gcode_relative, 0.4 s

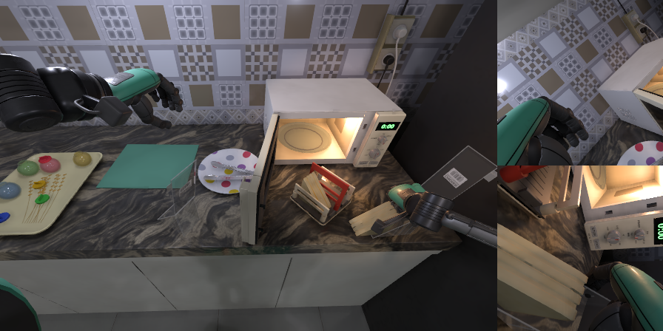R 504 -393 81, 14 -58 -80, 97 23 0, 69, tips 15 6 124, 24 90 125, 6 90 125, -10 42 56, -22 41 51. L 441 228 382, 48 -14 -87, -84 22 -50, 26, tips 15 -27 124, 21 -67 126, 4 -67 125, -12 -68 122, -28 -70 109. Base. Head 8 43. Camera 84 12 598, 72 11 -68, 15 -99 0

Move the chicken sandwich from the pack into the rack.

T1 G91 G1 X0.3 Y-1.0 Z-2.1 A0.7 B0.2 C0.0 S71.0
T1 M100 (thumb) -1.3 -24.0 2.0
T1 M100 (index) 1.3 13.0 -0.1
T1 M100 (middle) 0.2 12.5 1.1
T1 M100 (ring) 0.6 0.1 -0.4
T2 G91 G1 X0.0 Y0.0 Z0.0 A0.0 B0.0 C0.0 S25.7
